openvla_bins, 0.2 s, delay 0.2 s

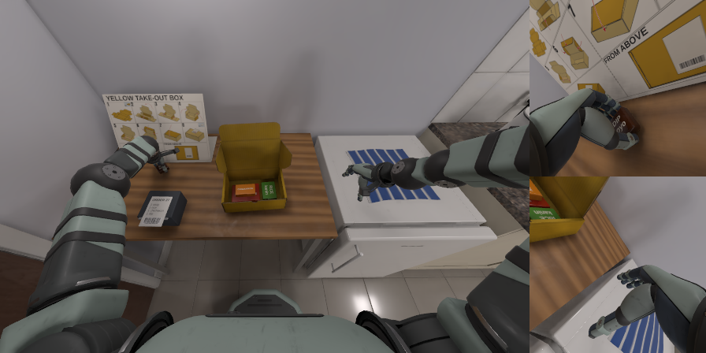R 289 30 582, 0 62 79, -17 -77 61, 81, tips 13 -11 103, 18 88 105, 4 90 106, -11 90 103. L -465 -47 806, -1 63 78, 64 60 -47, 40, tips 13 -9 105, 18 -61 105, 3 -61 105, -11 -61 102. Base. Head 0 52. Camera 633, 0 -62 -79

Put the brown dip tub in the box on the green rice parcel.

128 128 128 128 128 128 254 128 128 128 128 128 128 128 128 128 128 128 128 128 127 127 128 128 127 78 128 128 128 128 128 128 128 128 128 128 128 128 128 128 128 128 128
